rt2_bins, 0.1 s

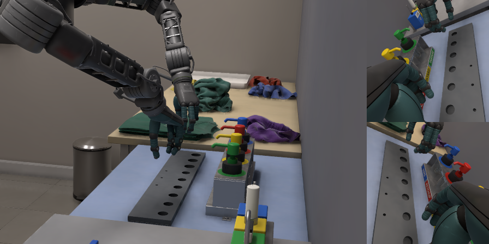R 417 -129 142, 0 0 -100, 50 86 0, 41, tips 15 19 124, 24 74 125, 6 75 125, -10 40 66. L 418 130 146, 0 0 -100, -53 85 0, 41, tips 15 -19 124, 24 -74 125, 6 -75 125, -10 -40 66. Base. Camera 713 -1510 559, -17 96 -23, 98 19 4

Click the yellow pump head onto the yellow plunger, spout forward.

0 128 128 128 128 128 128 146 128 128 128 128 128 128 128 128 128 128 128 128 128 128 127 128 128 126 148 128 128 128 128 128 128 128 128 128 128 128 128 128 128 128
